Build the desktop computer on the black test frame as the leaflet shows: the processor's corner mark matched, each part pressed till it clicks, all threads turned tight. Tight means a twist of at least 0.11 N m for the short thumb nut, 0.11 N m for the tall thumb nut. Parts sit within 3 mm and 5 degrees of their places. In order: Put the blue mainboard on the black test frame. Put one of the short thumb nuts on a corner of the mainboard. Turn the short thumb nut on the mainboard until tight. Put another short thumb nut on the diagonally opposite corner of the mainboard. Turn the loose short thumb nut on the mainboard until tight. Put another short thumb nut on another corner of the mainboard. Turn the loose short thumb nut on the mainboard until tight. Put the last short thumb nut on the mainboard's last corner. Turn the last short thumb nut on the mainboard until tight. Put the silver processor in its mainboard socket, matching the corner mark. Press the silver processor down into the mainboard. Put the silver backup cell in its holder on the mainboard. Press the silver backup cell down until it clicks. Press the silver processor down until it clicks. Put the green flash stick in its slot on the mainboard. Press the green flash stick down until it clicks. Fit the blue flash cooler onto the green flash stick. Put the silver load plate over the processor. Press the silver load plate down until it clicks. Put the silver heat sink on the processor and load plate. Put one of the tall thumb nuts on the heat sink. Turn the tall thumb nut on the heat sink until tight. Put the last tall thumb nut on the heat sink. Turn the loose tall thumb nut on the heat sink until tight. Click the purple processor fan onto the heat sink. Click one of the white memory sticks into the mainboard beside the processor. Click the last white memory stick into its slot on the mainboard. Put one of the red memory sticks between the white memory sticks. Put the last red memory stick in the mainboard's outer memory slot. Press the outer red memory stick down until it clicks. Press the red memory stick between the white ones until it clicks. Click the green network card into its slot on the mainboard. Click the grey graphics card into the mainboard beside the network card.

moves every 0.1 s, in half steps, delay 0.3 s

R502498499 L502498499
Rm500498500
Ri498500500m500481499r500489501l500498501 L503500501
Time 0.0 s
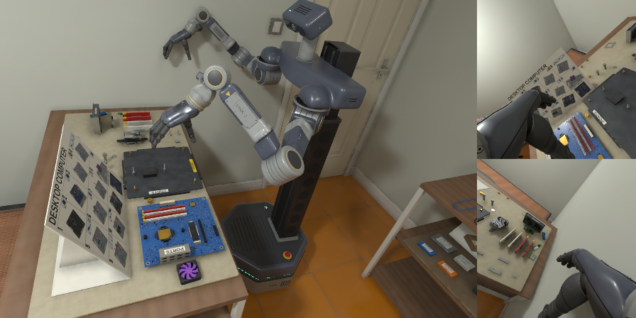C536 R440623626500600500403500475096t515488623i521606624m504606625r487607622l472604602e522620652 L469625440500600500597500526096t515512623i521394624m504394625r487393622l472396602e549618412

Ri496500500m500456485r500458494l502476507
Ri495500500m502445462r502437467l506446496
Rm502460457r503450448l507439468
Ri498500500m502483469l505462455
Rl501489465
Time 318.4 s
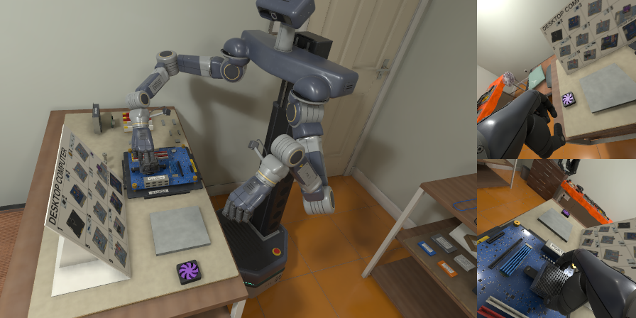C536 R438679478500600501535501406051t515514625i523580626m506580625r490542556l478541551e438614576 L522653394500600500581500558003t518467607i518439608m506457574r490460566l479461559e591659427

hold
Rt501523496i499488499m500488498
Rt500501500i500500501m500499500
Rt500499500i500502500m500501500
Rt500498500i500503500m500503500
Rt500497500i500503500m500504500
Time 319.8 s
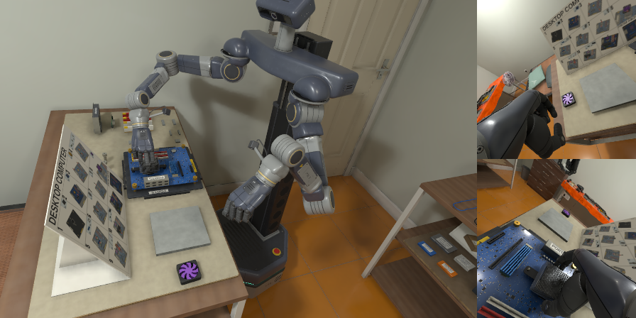C536 R438679478501600502535502407067t515505624i523587625m506588625r490540562l479539556e438614576 L522653394500600500581500558003t518467607i518439608m506457574r490460566l479461559e591659427

R504472502r500500502e499486503
R501484502r500500502l501500502e499492498
Rr500500502
hold
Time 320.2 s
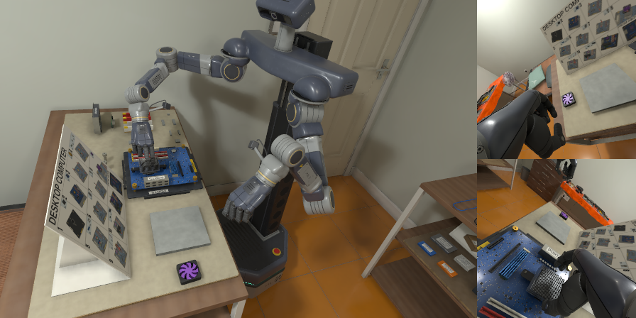C536 R438672478501600502535502406067t515506624i523587625m506588625r490540564l478539558e438610576 L522653394500600500581500558003t518467607i518439608m506457574r490460566l479461559e591659427

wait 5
Ri500501500m500499500
Rt499496500i498506501m500488498
Rt499489500i495512500m499470483
Rt500485499i493515499m500460461
Rt500486499i494511498m501471456
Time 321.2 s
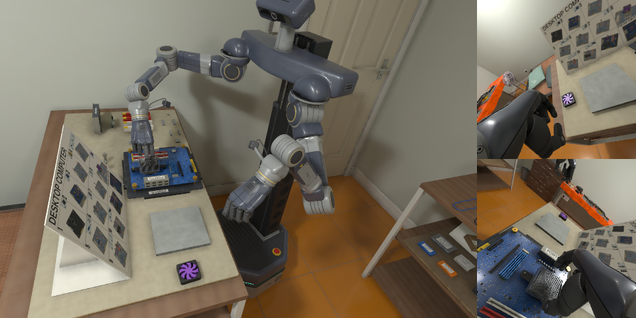C536 R438671478501600502535502407067t515506624i523588625m506587625r490540566l479539560e438609576 L522653394500600500581500558003t518467607i518439608m506457574r490460566l479461559e591659427

Rm501488473
Rm501497491
Rm500499495
hold
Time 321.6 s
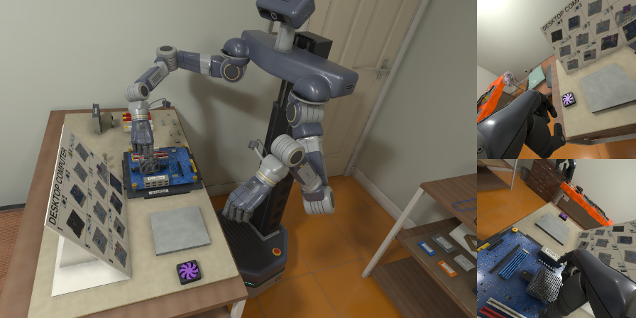C536 R438671478501600502535502407070t515490623i516605624m506545582r490540566l479539560e438609576 L522653394500600500581500558003t518467607i518439608m506457574r490460566l479461559e591659427

hold
hold
hold
hold
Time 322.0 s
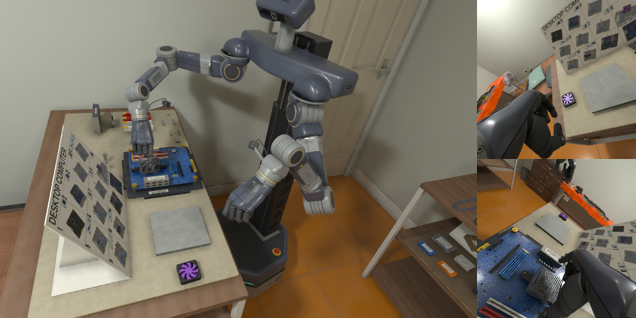C536 R438671478501600502535502407071t515488623i515605624m506543575r490540566l479539560e438609576 L522653394500600500581500558003t518467607i518439608m506457574r490460566l479461559e591659427

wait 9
R502488503t500511502i500496502
R503474505500502500500t501516501i500489502
R507456515500510500500t500517497i500488501
R508448525500520500500t500513491i500487496
R494464536498534501500t501512483i500489490e514454547
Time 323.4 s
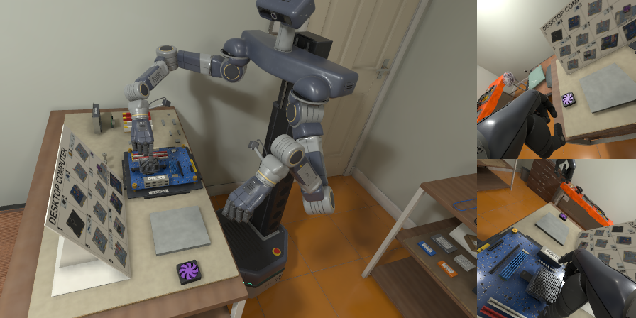C536 R438669479501600502535502406059t515497624i515600625m506543575r490540566l479539560e438608577 L522653394500600500581500558003t518467607i518439608m506457574r490460566l479461559e591659427

R473486540498546501500t501509487i501488483
R432498520500540500500t501511491i501490486
R397500492498528501500t501511497i501490492e492506479
R383500477498520501500t500506499i501490499e485514460
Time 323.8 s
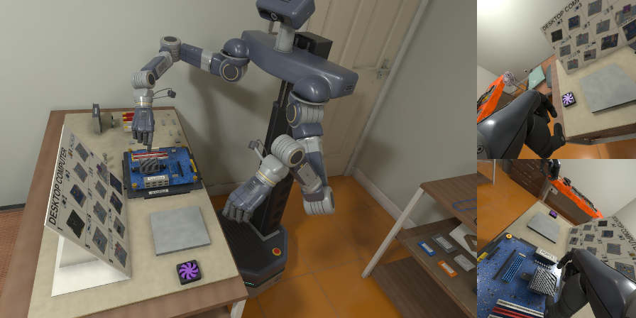C536 R436662485501600501511501401033t516515609i516581615m506543575r490540566l479539560e441599586 L522653394500600500581500558003t518467607i518439608m506457574r490460566l479461559e591660426

R384502474498518501500i500495500e483520449
R392512479499518503500i501495500e485524448
R404524481499516503500e488528444
R431544486499512503500t500503500i500498500e492536456
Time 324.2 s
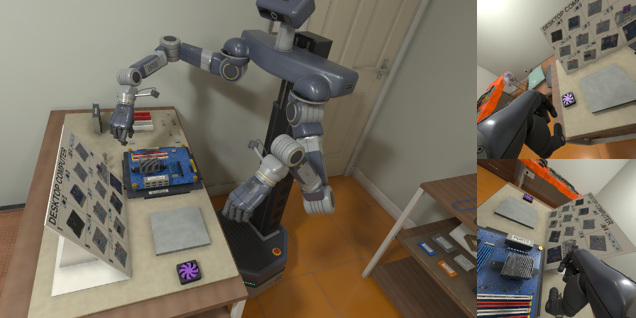C536 R411662482501600500493500400018t517523607i517570608m506543575r490540566l479539560e439601580 L522653394500600501581500558003t518467607i518439608m506457574r490460566l479461559e591659427

R458564492499506503500t500500499e497544467 Le498500497
R479568496t501506498i501494498m500500498r500500499l500500499e501544478
R495560499499502503500t501502500i500499500m500501500r499500500l500501500e501538483
R501546502t501505499i501495498m500501499r500500499l500500499e502528492
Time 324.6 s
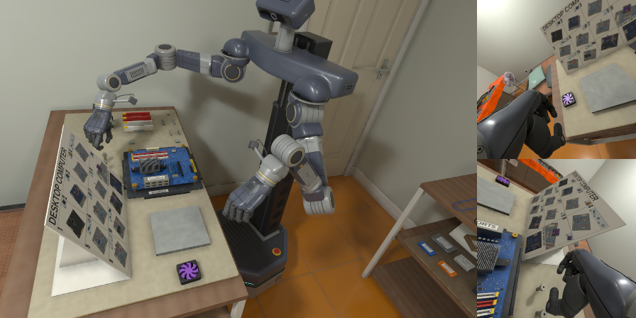C536 R395672479501600500484500401015t516525606i517567608m506543575r490540566l479539560e437609571 L522653394500600500581500558003t518467607i518439608m506457574r490460566l479461559e591660427

R503526501t500499501i499503501m500500501r500500501l500500501e501516495
R503512501500500500500e501510495
Rm500500501e501500497
Ri500501500
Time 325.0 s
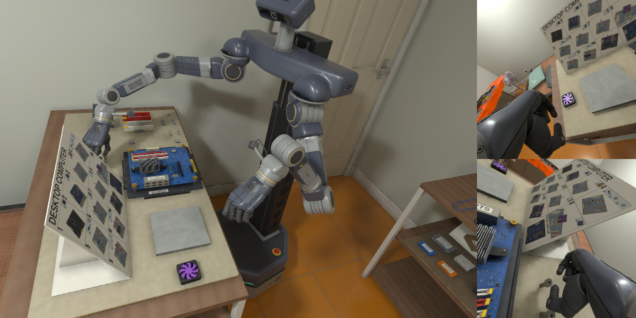C536 R394682479500600500483500402010t517529606i518564607m506544573r490540566l479539559e437615569 L522653394500600500581500558003t518467607i518439608m506457574r490460566l479461559e591660427

hold
hold
hold
hold
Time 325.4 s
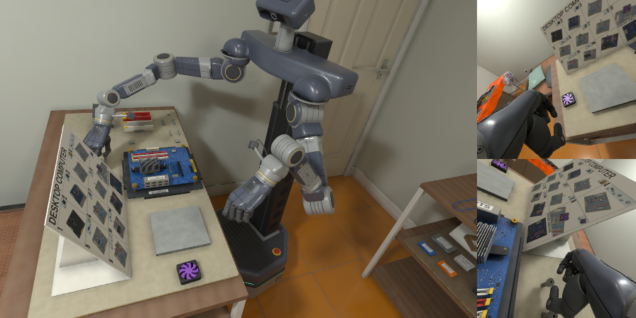C536 R394682479500600500483500401013t517527606i517567608m506544574r490540566l479539560e437615569 L522653394500600500581500558003t518467607i518439608m506457574r490460566l479461559e591660427

R502504503
R502510503
R503520501
R503526501
R503522501
R501514502
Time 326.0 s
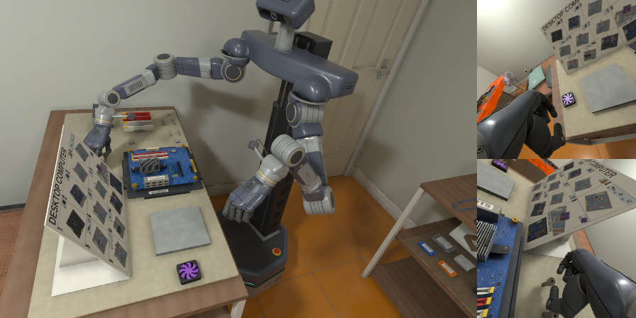C536 R394684479500600500483500402013t517527606i517567608m506544574r490540566l479539560e437617568 L522653394500600500581500558003t518467607i518439608m506457574r490460566l479461559e591660427

hold
R501500502
hold
hold
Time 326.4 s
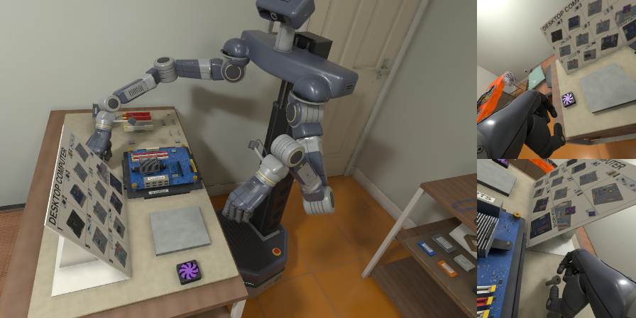C536 R394689479500600500483500402013t517527606i517567608m506544574r490540566l479539560e438619568 L522653394500600500581500558003t518467607i518439608m506457574r490460566l479461559e591660427

hold
Rt500505500i500495500
hold
Ri501495500
Ri501495500
Ri501495500
Rt500502500i500495500
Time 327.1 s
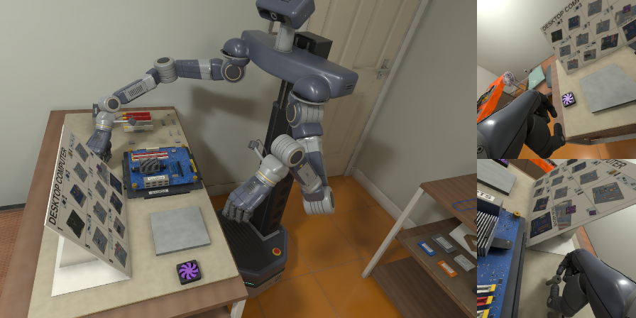C536 R394689479500600500483500401007t517531606i518563608m506543574r490540566l479539560e438619568 L522653394500600500581500558003t518467607i518439608m506457574r490460566l479461559e591660427

Rt501500499i500499499r500500499l500500499
Rt501502498i500498498m500500498r500500497l500500498
Rt501505497i501495497m500500497l501500497
Rm500500497r500500497
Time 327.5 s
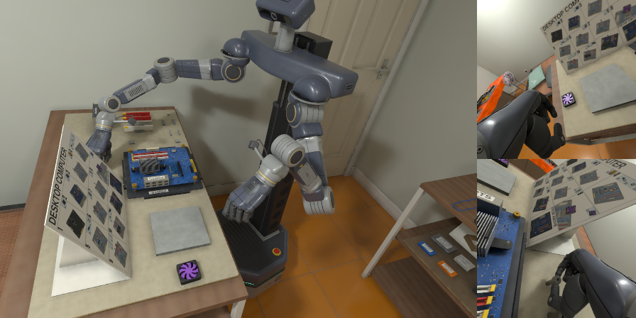C536 R394689479500600500483500401005t517531607i518559608m506543574r490540566l479539560e438619568 L522653394500600500581500558003t518467607i518439608m506457574r490460566l479461559e591660427

R501494502t500506498i501493497m500500497r500500497l501501497
R501488502t500505498m500500497r500500497
R501476502m500500497r500500497l501500498
R504460502m500500497r500500497l500500498
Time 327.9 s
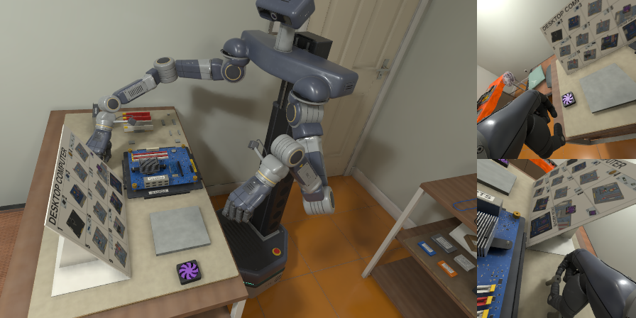C536 R394689479500600500483500401004t518533606i518559608m506544571r490540562l479539556e438619568 L522653394500600500581500558003t518467607i518439608m506457574r490460566l479461559e591660427

R510452501e496470505
R521452497m500500497r500501497l500500498e497464511
R526462496e497474507
R522476498m500500497l500501498e500482507
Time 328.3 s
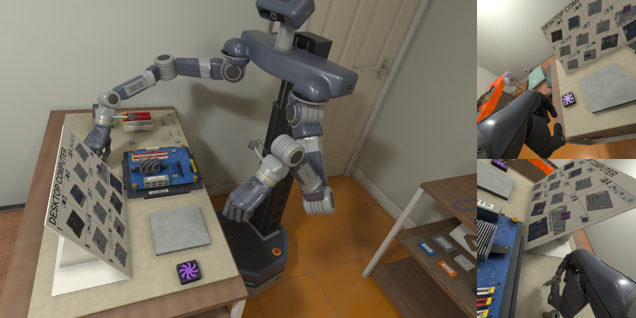C536 R395681479500600500483500402003t518533606i518559608m506544567r490540559l479540554e437614570 L522653394500600500581500558003t518467607i518439608m506457574r490460566l479461559e591659427

R513486499
R507496500m500501498r500501499
hold
hold
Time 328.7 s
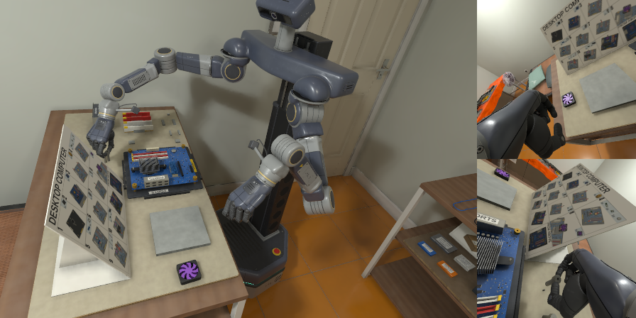C536 R399675478500600500483500402003t518533606i518559608m506544564r490541557l478541552e437610571 L522653394500600500581500558003t518467607i518439608m506457574r490460566l479461559e591660427

Rt499504498r499501499l500501500
hold
hold
hold
R513492499498492501500
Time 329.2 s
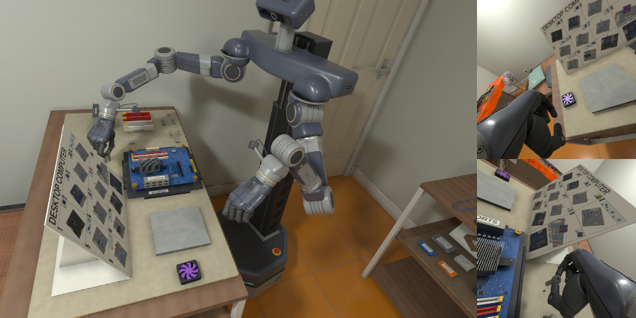C536 R399675478500600500483500401004t518533606i518559608m506545563r490542556l478541551e437610571 L522653394500600500581500558003t518467607i518439608m506457574r490460566l479461559e591660427

R530484496498482501500
R556472492497466499500
R574462488497454499500
R582462488497450499500e500498496
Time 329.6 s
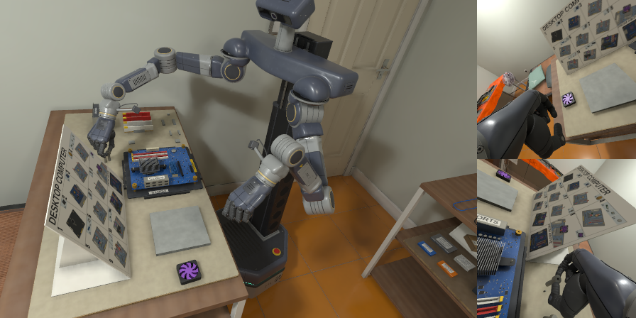C536 R401674477500600500487500401004t517533606i518559608m506545563r490542556l478542551e437610572 L522653394500600500581500558003t518467607i518439608m506457574r490460566l479461559e591660427

R577472489496452500500e497496488
R558508491498464501500e500514488
R535540493500480500500
R517542497499490498500
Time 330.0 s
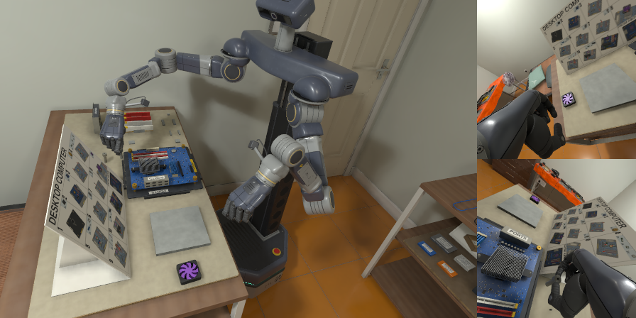C536 R417667474500600497521497402004t517533606i518559608m506545563r490542556l478542551e437610572 L522653394500600500581500558003t518467607i518439608m506457574r490460566l479461559e591659427

R504528502
R501514502
R501504502
hold
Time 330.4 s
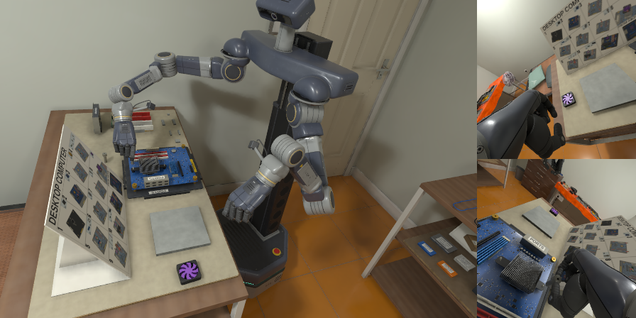C536 R423674473500600496535497406004t517533606i518559608m506545563r490542556l478542551e437616570 L522653394500600500581500558003t518467607i518439608m506457574r490460566l479461559e591660427

hold
Ri502492496r500501500
hold
hold
hold
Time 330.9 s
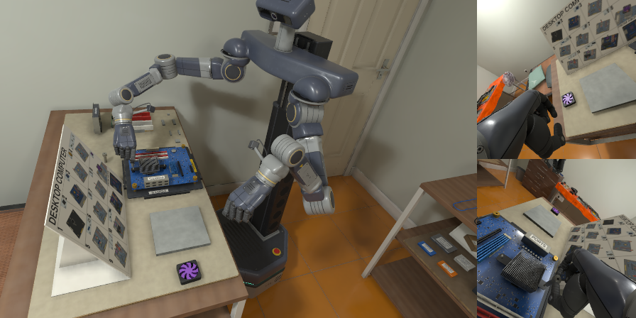C536 R423675473500600496535497406004t517533606i518559608m506545563r490542556l478542551e437616570 L522653394500600500581500558003t518467607i518439608m506457574r490460566l479461559e591660427

R501502502
R501506502499500498500
R502508503
R501508502
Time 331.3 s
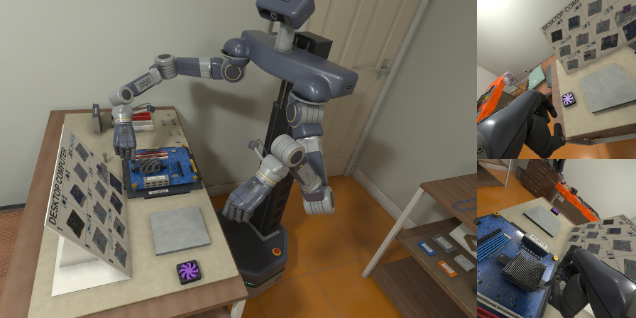C536 R423675473500600496535497406004t517533606i519559608m506545563r490543556l478542551e437616570 L522653394500600500581500558003t518467607i518439608m506457574r490460566l479461559e591660427

R501508502
R501506502
R501504502
hold
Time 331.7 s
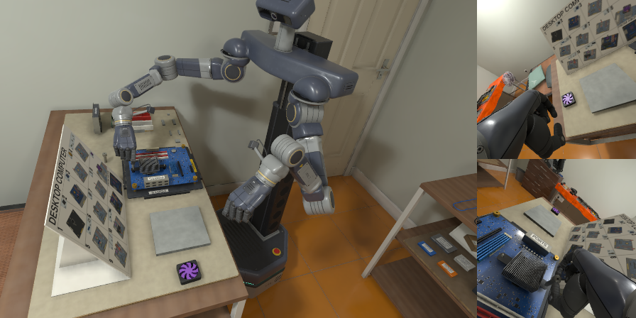C536 R423677473501600496535496406004t517533606i519559608m506545563r490543556l478542551e438618570 L522653394500600500581500558003t518467607i518439608m506457574r490460566l479461559e591660427

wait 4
Rt500502500i500496498
Rt501500500i500499500
Rt500498500i500501500
Rt500497501i500503500
Rt500496501i500503500
Rt500498500
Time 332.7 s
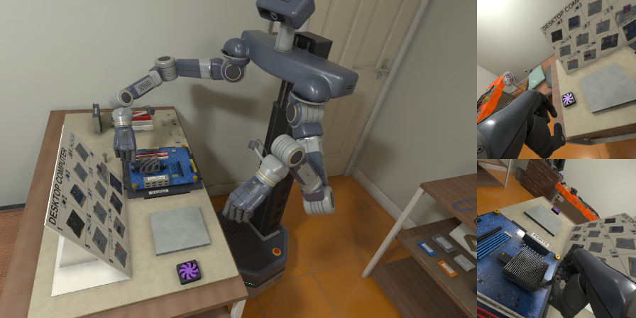C536 R423678473501600496535496406005t517533606i519560609m506545563r490543556l478542551e438618570 L522653394500600500581500558003t518467607i518439608m506457574r490460566l479461559e591660427

Rt500500499i500502500m500499502r500499502l500500501
Ri499501499m500499506r500498503l501498503
R509500504503500501500m500498507r500497504l501497504
R524504509505500501500m500499507r500499506l501498505
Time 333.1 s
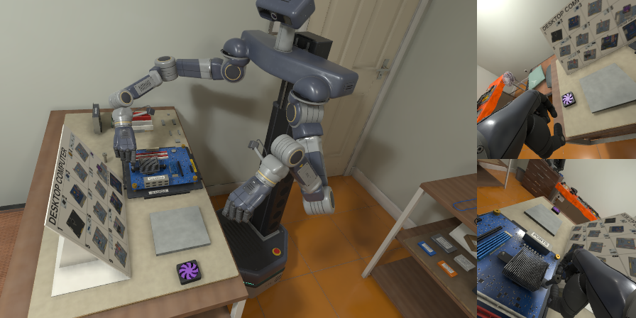C536 R423678473501600496535496406010t517529607i519563609m506545563r490543556l478542551e438618570 L522653394500600500581500558003t518467607i518439608m506457574r490460566l479461559e591660427

R522504517507500503500m500500505r500500504e499484510
R504502526m500501504r500500502l500500503e501488518
R488498519r500500502
R480498498r500500502l500500502
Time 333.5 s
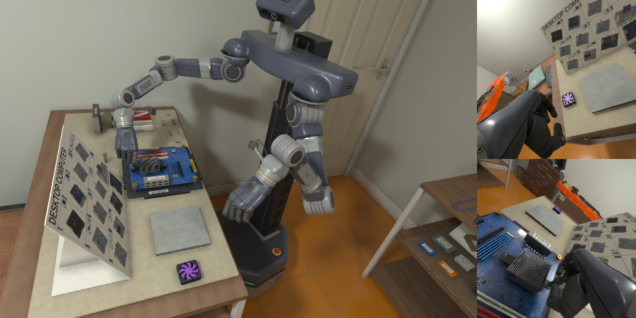C536 R426679474501600499535499406008t517530606i518564608m506543571r490540562l479539556e438616571 L522653394500600500581500558003t518467607i518439608m506457574r490460566l479461559e591659427

R474498488r500500502
R464498494r500500502
R469500488
R496502465i500495498
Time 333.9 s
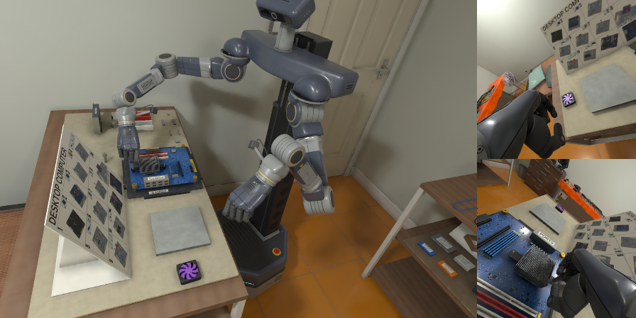C536 R424679476500600500535500406009t517530606i518565608m506543574r490541565l478539559e438617570 L522653394500600500581500558003t518467607i518439608m506457574r490460566l479461559e591659427

R521500464i500498499e497494467
R528496492
R531496512
R538498510
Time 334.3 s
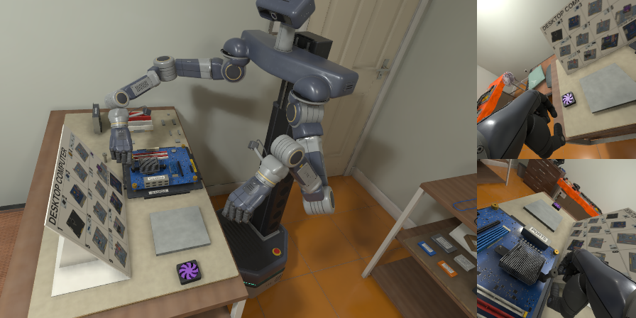C536 R421679470500600500535500406009t517530606i518564607m506544574r490541566l478539560e437617564 L522653394500600500581500558003t518467607i518439608m506457574r490460566l479461559e591659427

R533498515t505501499
R512498535t505503499
R485498537
R476500510t500501500
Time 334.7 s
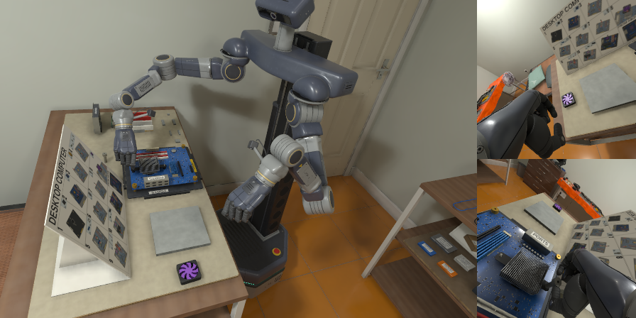C536 R426679472500600500535500406011t515528608i518564607m506544574r490541566l478539560e437616569 L521653394500600500581500558003t518467607i518439608m506457574r490460566l479461559e591659427

R472500491t499500500e497496479
R462500495i500500501
R469500488
R497500464i500496499
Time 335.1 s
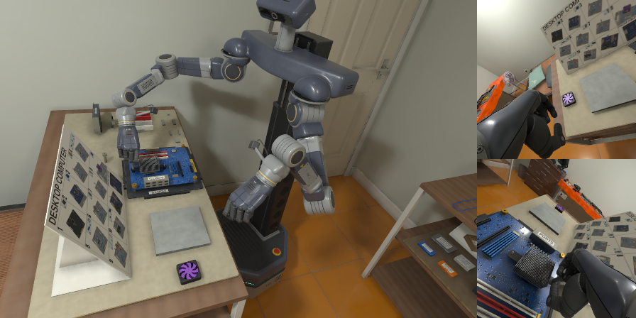C536 R425679476500600500535500406009t519530606i518565607m506544574r490541566l478539560e438617570 L522653394500600500581500558003t518467607i518439608m506457574r490460566l479461559e591659427

R521498464
R529498494
R531498512
R538498510e500492516
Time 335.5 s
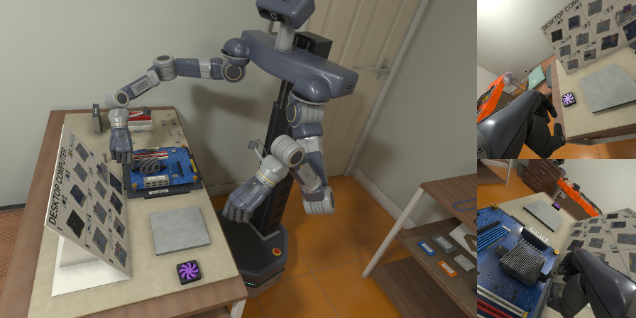C536 R421679470500600500535500406009t518530606i518564608m506544574r490541566l478539560e437617564 L522653394500600500581500558003t518467607i518439608m506457574r490460566l479461559e591659427

R531498516t504502499
R510498536t504504498
R485500537
R476500510t500501500
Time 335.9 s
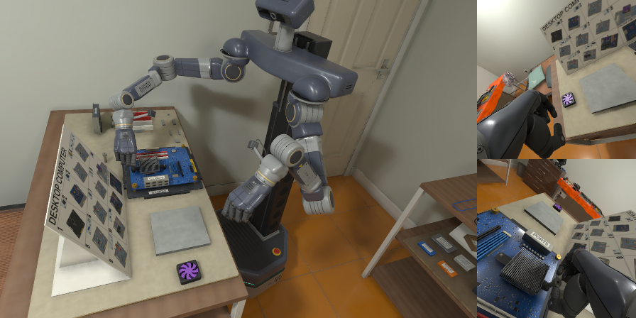C536 R426679472500600500535500406012t516527608i518564608m506544574r490541566l478539560e437616569 L521653394500600500581500558003t518467607i518439608m506457574r490460566l479461559e591660427

R472500491t499500500
R462498495
R469500488e496496474
R498500466e495494461
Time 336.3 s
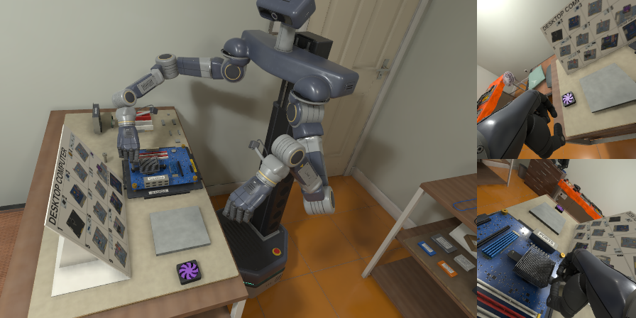C536 R425679476500600500535500406009t518531606i518565608m506544574r490541566l478539560e438617570 L522653394500600500581500558003t518467607i518439608m506457574r490460566l479461559e591659427

R521498464e498496469
R528498492
R531498512
R538498510
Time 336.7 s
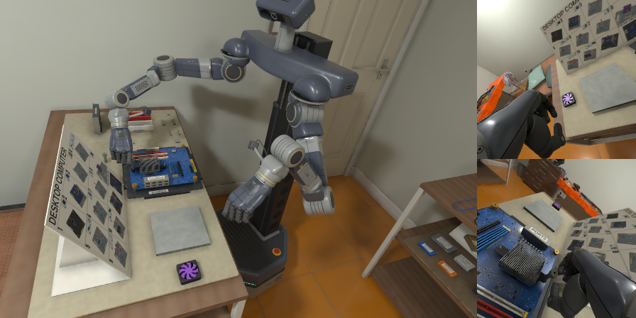C536 R421679470500600500535500406009t517530606i518564608m506544574r490541566l478539560e437616564 L522653394500600500581500558003t518467607i518439608m506457574r490460566l479461559e591659427

R533498515t505500500
R513498534t506502499
R487498536e503496528
R476500510t500501500
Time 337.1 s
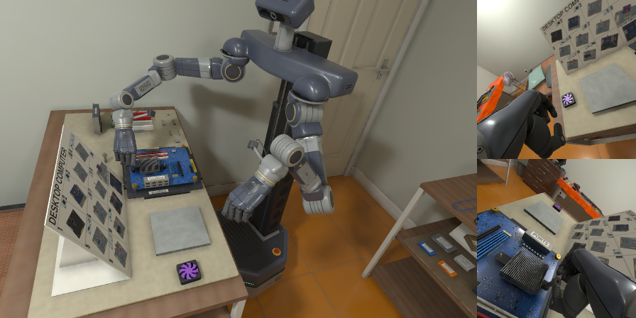C536 R426679472500600500535500406011t515528607i518564608m506544574r490541566l478539560e437616569 L521653394500600500581500558003t518467607i518439608m506457574r490460566l479461559e591659427

R472500491t499500500
R462500495
R470500490
R498500466
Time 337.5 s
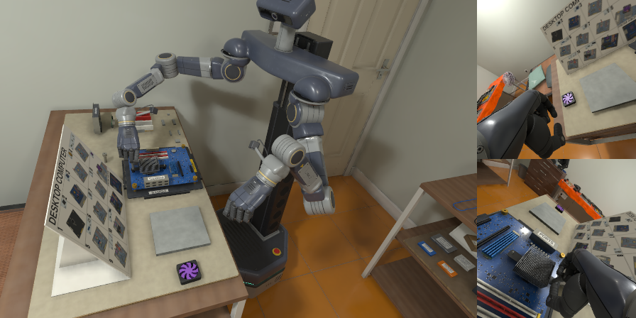C536 R425679476500600500535500406009t519530606i518565608m506544574r490541566l478539560e438616570 L522653394500600500581500558003t518467607i518439608m506457574r490460566l479461559e591660427

R521498464
R528498492
R531498512e499492514
R540500509
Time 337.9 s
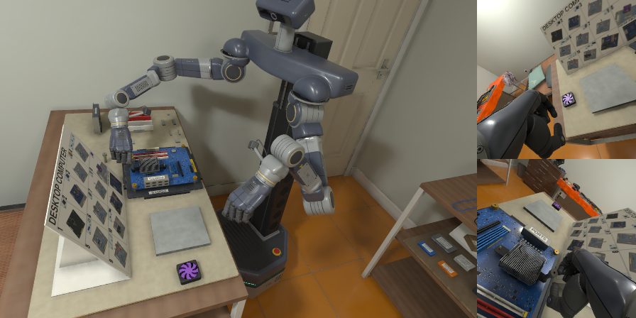C536 R421679470500600500535500406009t518530606i518564608m506544574r490541566l478539560e437617564 L522653394500600500581500558003t518467607i518439608m506457574r490460566l479461559e591660427

R533498515
R513498534t504502498
R485500537
R476500510t500501500
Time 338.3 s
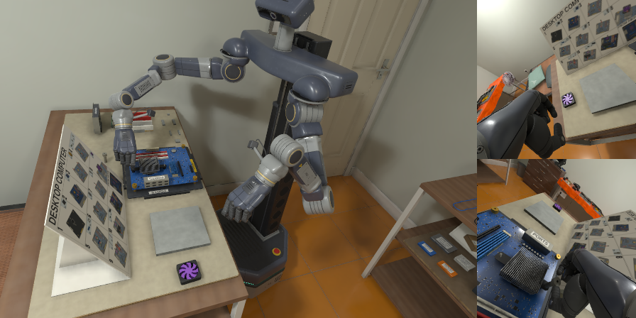C536 R426679472500600500535500406011t516528608i518564608m506544574r490541566l478539560e437616569 L521653394500600500581500558003t518467607i518439608m506457574r490460566l479461559e591660427

R472500491t499500500
R462500495
R469500488e496496474
R500500465e495492461
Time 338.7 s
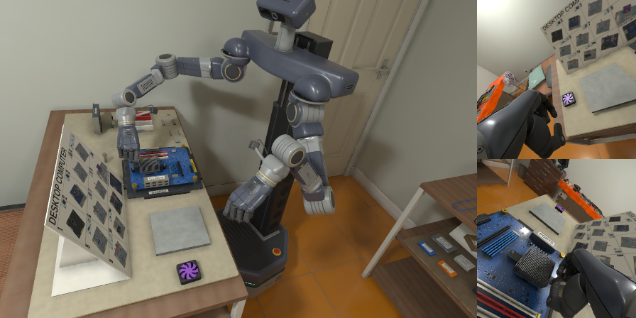C536 R424679476500600500535500406009t518530606i518565608m506544574r490541566l478539560e438617570 L522653394500600500581500558003t518467607i518439608m506457574r490460566l479461559e591659427

R522498466
R528496492
R530496510
R538498510t502500500
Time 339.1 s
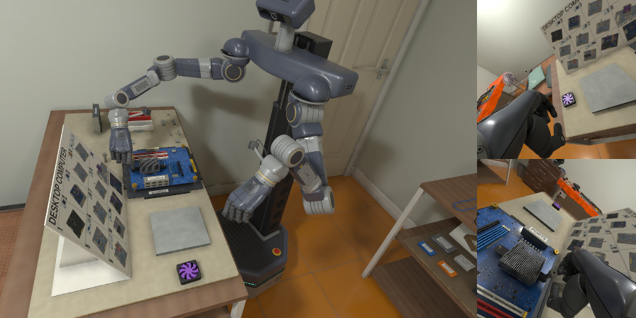C536 R421679470500600500535500406009t517530606i518564608m506544574r490541566l478539560e437616564 L522653394500600500581500558003t518467607i518439608m506457574r490460566l479461559e591660427

R534498517t505501500
R514498536
R487500536t503502499e503498524
R475500508t500501500
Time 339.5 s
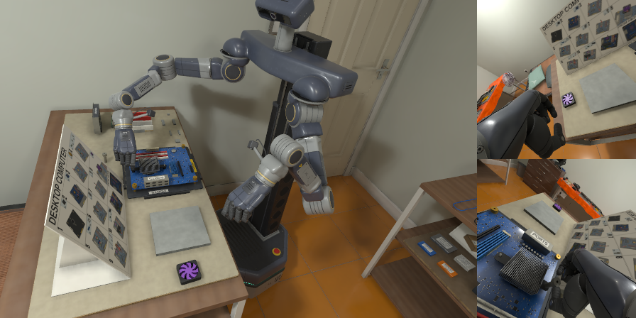C536 R426679472500600500535500406011t515528608i518564608m506544574r490541566l478539560e437616569 L521653394500600500581500558003t518467607i518439608m506457574r490460566l479461559e591660427

R472500491t499500500
R462500495
R470500490
R498500466
